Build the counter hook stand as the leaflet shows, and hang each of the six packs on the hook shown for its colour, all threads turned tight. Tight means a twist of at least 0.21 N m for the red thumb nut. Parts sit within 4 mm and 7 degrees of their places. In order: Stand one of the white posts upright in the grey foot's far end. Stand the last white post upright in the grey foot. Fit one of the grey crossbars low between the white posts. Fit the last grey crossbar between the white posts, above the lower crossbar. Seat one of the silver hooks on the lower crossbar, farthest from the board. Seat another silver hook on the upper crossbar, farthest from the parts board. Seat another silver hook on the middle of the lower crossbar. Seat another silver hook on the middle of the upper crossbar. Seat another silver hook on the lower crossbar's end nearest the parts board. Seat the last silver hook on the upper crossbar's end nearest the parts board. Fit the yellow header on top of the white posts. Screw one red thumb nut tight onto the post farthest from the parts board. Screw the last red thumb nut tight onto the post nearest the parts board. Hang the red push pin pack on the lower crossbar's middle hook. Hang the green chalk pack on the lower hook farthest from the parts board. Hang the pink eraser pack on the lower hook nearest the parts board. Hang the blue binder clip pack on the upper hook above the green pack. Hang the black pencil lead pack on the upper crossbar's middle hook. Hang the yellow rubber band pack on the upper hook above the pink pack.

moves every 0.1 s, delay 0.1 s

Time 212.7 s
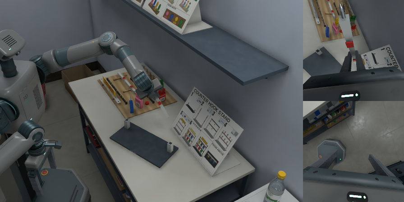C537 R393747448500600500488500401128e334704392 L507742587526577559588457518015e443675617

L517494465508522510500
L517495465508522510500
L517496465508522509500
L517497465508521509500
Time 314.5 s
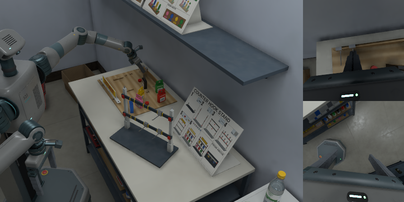C537 R393747449500600500488500401128e334704392 L484798749542588522548499412002e377710719

L501453468500498500500
L502457454500497500500
L502464443500496500500
L502468437500496500500
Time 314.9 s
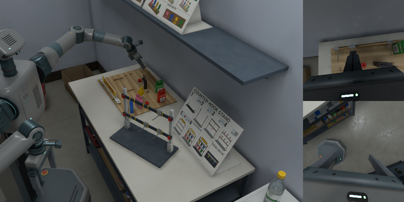C537 R392747449500600500488500401128e334704392 L485783738541588523550499413002e373708720

L501471435499496500500
L500472434499496501500
L499473433499496501500e519485492
L499474433500496501500e525485490
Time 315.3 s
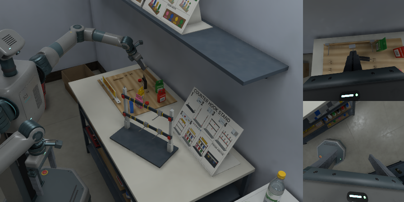C537 R393747448500600500488500401128e335704392 L485774717540588525554499416002e375706719

L498474433500495501500e526484489
L497474433500495501500e528482487
L497475433499496501500
L496475434499496501500
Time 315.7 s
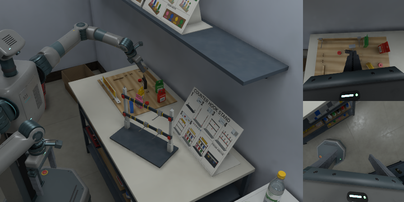C537 R393747448500600500488500401128e335704392 L485765692538588527559499419002e385700715

L496475434499496501500
L495475434500496500500
L495474433500496500500e539475472
L495475433500496500500e540474469
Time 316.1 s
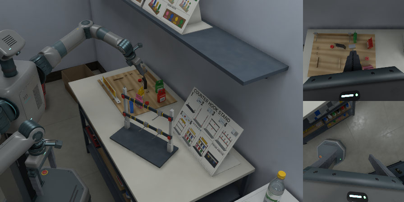C537 R393747448500600500488500401128e335704392 L484757673537589529563499422002e394695710

L495475433500495500500e541473465
L495476434499495500500e540474462
L495476434499496501500e540474458
L494476434500496501500e539474455
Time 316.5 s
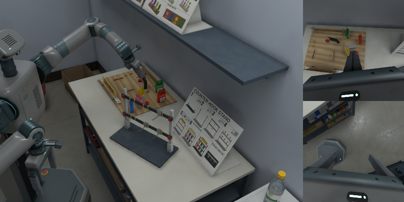C537 R393747448500600500488500401128e335704392 L483749648535589531567499426002e410684696

L494476433500496500500e538474451
L495477433500496500500e536475448
L495478433500496500500e534476445
L495479433499496500500e532478442
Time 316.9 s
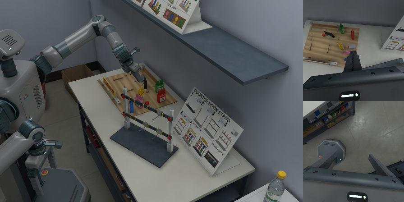C537 R393747448500600500488500401128e335704392 L482742628533589532570500429002e419677684

L495481433499496500500
L496482432500495500500
L497484432500496500500
L498486431500496500500
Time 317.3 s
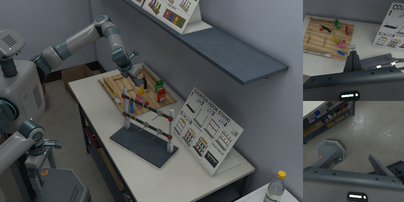C537 R393747448500600500488500401128e334704392 L481736606531589534574500433002e429670665

L499489431500496499500e519488432
L500491431500496499500e513483428
L502496431500496499500e508482426
L505501433499496500500e507490427
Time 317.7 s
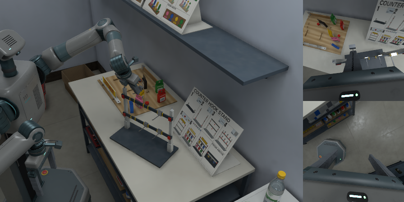C537 R393747448500600500488500401128e334704392 L481732582530588536577500437002e436665642

L510509440
L514516452499499499500
L514520471
L512519488
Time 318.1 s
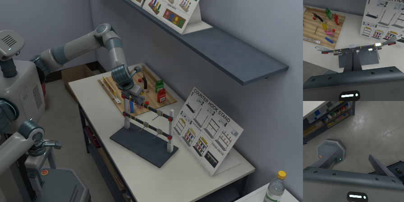C537 R393747448500600500488500401128e335704392 L485737562528588537579500439002e439665617

L507512499
hold
L500501502500500500500
hold
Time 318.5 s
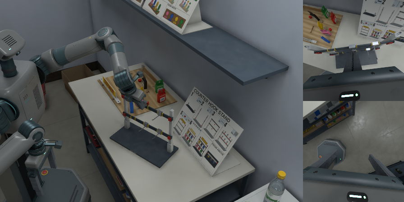C537 R393747448500600500488500401128e335704392 L487740561529589536579499439002e440667617

hold
hold
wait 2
L499499503
L499499504
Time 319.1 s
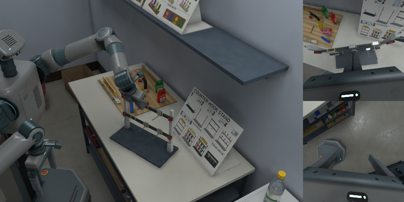C537 R393747448500600500488500401128e335704392 L487740561529588537579500439002e440668616

hold
hold
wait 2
L499501501
L500502502
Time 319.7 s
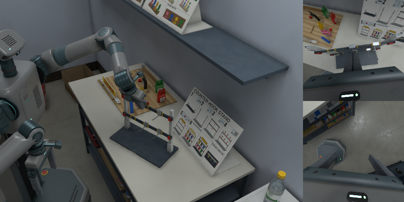C537 R393747448500600500488500401128e335704392 L487740562529588537579500439002e440668617

L501503502
L502503503
L503502505
L503502506
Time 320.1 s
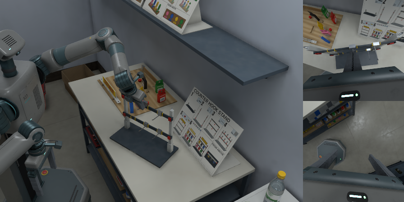C537 R393747448500600500488500401128e335704392 L488741562529588537579500439002e440668617

L502503505
L501505503
L500508502
L500510502
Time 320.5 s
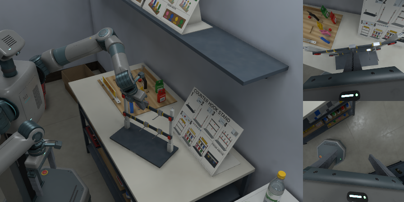C537 R392747448500600500488500401128e334704392 L488742563529589536579500439002e441669618

L499510501
L499509501
L499506501
hold
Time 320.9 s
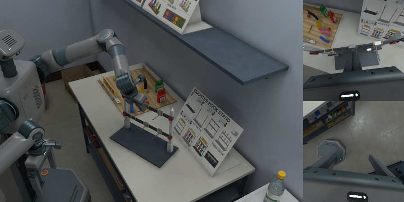C537 R393747448500600500488500401128e335704392 L488745563529589537579500439002e441671618

hold
L499501502500500500518
hold
L499500501
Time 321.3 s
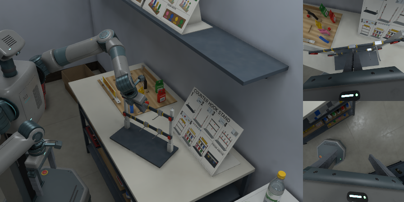C537 R393747448500600500488500401128e335704392 L488746563529588537579500439017e442671618

hold
L498497500
L497489499
L496479500
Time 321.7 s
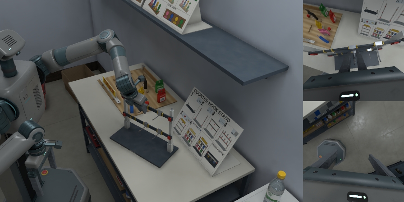C537 R393747448500600500488500401128e335704392 L488746563529588537579500439020e442671618

L494466507
L492458519
L491464539500501500500
L491476557500502500500
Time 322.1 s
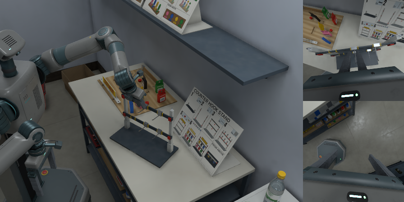C537 R393747448500600500488500401128e335704392 L487736566529588537579500439020e439665623

L493490568500503500500e487492564
L494500573500503500500
L494506573500503500500
L494510573500504501500
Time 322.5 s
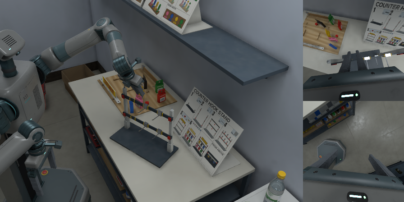C537 R393747448500600500488500401128e335704392 L485732584530588536577499436020e435663640

L494514572500504501500
L495516572500504501500e478516563
L495518571500504501500e475518562
L495519571500504500500e472520560
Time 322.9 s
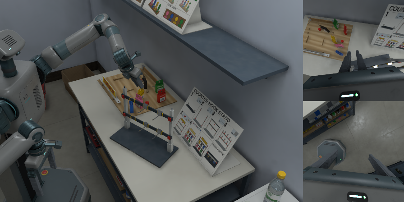C537 R393747448500600500488500401128e334704392 L483737611532589534574499432020e426668668

L496520571500504500500e469523559
L496521571500504500500e467525556
L496522570500504500500e465527553
L496523570500504500500e463528550
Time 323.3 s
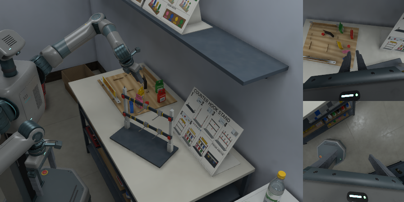C537 R393747448500600500488500401128e334704392 L482743631533589532571499429020e418674683

L496523570500504500500e461529547
L495523570500504500500e459528543
L496523569500504500500
L496524569501504500500
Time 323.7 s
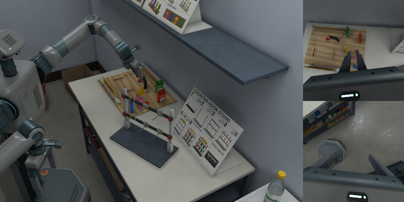C537 R393747448500600500488500401128e334704392 L481751654534589530567499426020e405683700

L496524569501504500500
L496524569501504500500
L496524569500504499500
L496523569500504499500
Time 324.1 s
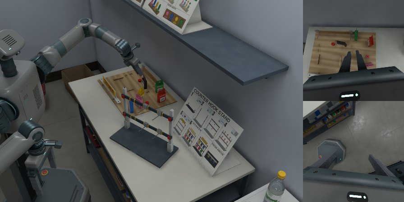C537 R393747448500600500488500401128e334704392 L480760680536589529563500422020e387696714

L496523570500504499500
L496522569501504500500
L496523569501504500500
L497522569501504499500
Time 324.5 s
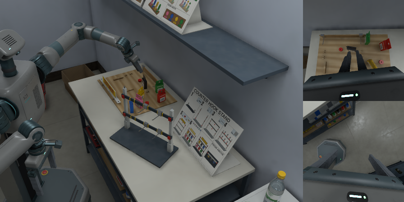C537 R393747448500600500488500401128e334704392 L479767700537589527560499420020e377702718

L497521570500504499500
L497520570500505499500
L497520570501505499500
L497520570501504499500
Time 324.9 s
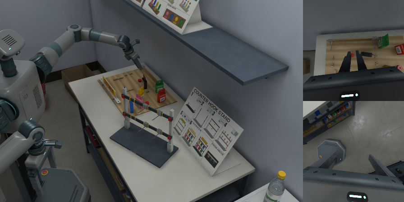C537 R393747448500600500488500401128e335704392 L478776726539589524555499416020e368708722

L497521569501504499500
L497521568501504499500
L497524562501503499500
L498525553501503499500
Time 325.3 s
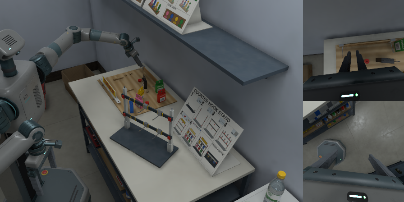C537 R393747449500600500488500401128e335704392 L478782746540589523551499414020e367709722

L499525537
L500521522
L499514509
hold
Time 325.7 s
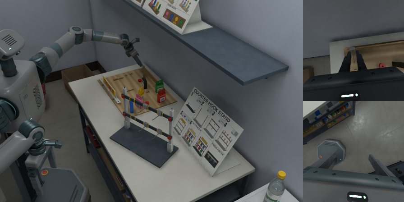C537 R393747449500600500488500401128e335704392 L477791761541589522548499412020e371710721

L499501500
hold
hold
hold
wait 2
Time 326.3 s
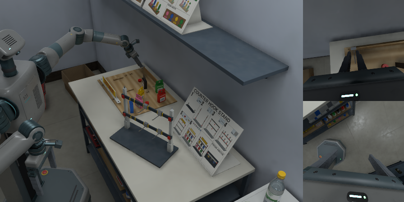C537 R393747449500600500488500401128e335704392 L477793762541588522549499413020e372710721

L499498497
L500498497
L500498497
hold
hold
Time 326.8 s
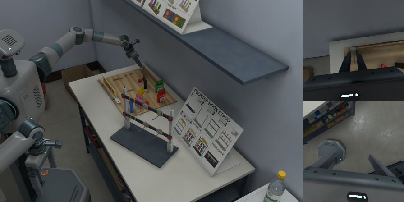C537 R393747449500600500488500401128e335704392 L478793761541588522549499413020e372710721

hold
L499506499
L498515499
L498522499500500499500
L498523499
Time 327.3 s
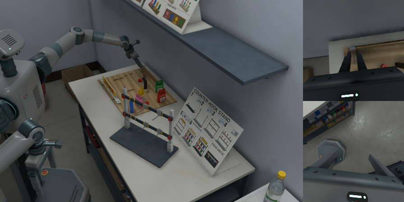C537 R393747449500600500488500401128e335704392 L478795761541588522548499413020e372711720

L499516500
L499508500
hold
L499499499501500500480
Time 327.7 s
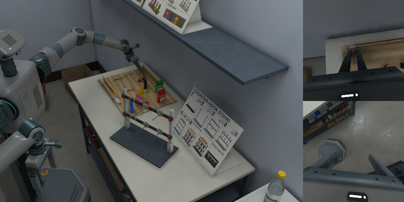C537 R393747449500600500488500401128e335704392 L478801761542588522549499413020e374712720

hold
hold
hold
L499497499
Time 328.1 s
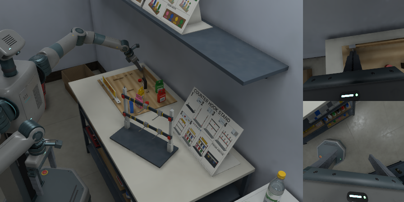C537 R393747449500600500488500401128e335704392 L478801761542588523549500413002e374712720

L499490499
L498479498
L497465493
L494455484
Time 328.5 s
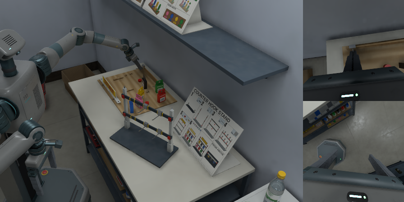C537 R393747449500600500488500401128e335704392 L477796760542588523549500413002e371711721

L489453468500499500500
L485458454499498500500
L482465444499497500500
L481471439499497501500
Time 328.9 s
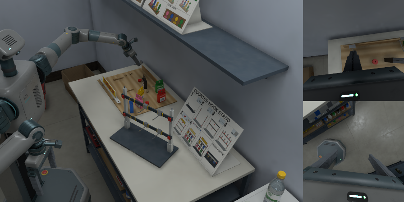C537 R392747449500600500488500401128e335704392 L473783747542588523550499414002e362711723

L480475436499496501500
L480478435499496501500
L479480434499496501500
L479482434499496501500
